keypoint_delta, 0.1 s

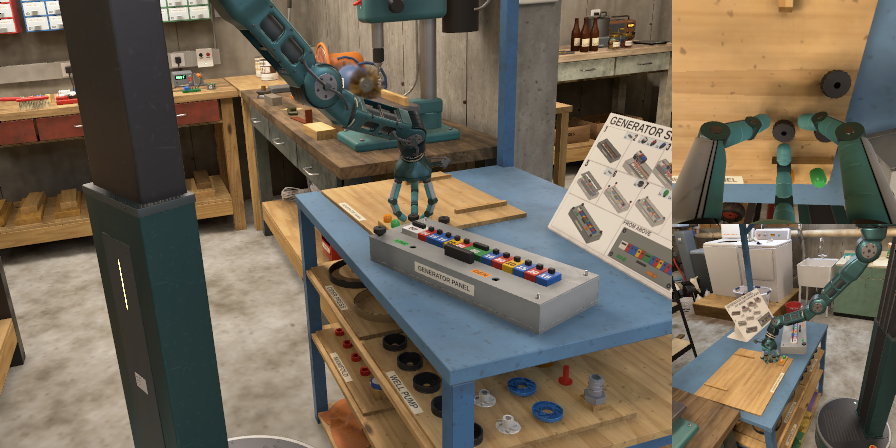R 163 544 1558, 0 100 0, -17 0 -98, 39, tips 0 -28 152, 24 14 152, -24 14 152. Base. Camera 576, -2 34 94, 100 6 0

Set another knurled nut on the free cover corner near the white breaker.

R500502500499500496501500505t500500500i500500500m500500500 B500500500
